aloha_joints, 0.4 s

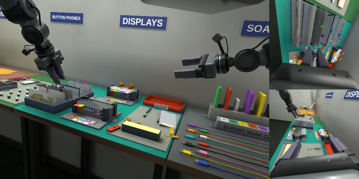R joints -66 48 -24 143 9 7 154, 173 -89 250, 69 68 -26, 72 -58 38, 94. L joints 26 94 -73 122 -17 -11 -21, 342 386 141, 41 -27 -87, 72 -49 49, 20. Torso joints 593. Base. Camera -428 224 316, 94 -22 -25, -19 -98 10
[0.450, 1.633, -1.272, 2.131, -0.299, -0.200, -0.363, 0.21, -1.157, 0.842, -0.427, 2.501, 0.159, 0.114, 2.685, 1.00, 0.593, 0.000, 0.000, 0.000]

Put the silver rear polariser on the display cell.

[0.624, 1.419, -1.092, 1.888, -0.907, -0.202, -0.265, 0.21, -1.159, 0.842, -0.427, 2.500, 0.159, 0.115, 2.685, 1.00, 0.593, 0.000, 0.000, 0.000]
